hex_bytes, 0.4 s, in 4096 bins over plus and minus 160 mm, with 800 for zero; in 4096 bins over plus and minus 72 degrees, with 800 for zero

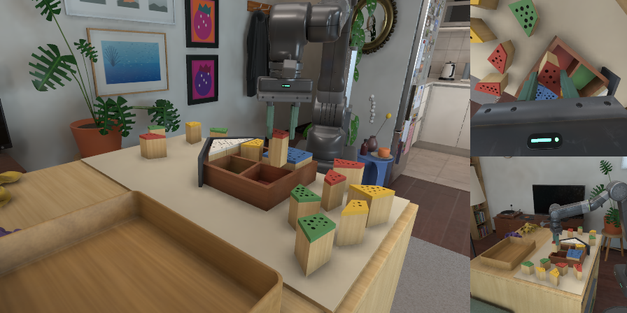R 105 173 629, 0 100 0, -100 0 0, 38. Base. Camera 354, 1 35 94, 100 -2 0

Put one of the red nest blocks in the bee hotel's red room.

8188F58668037FB8ABBEE800800800
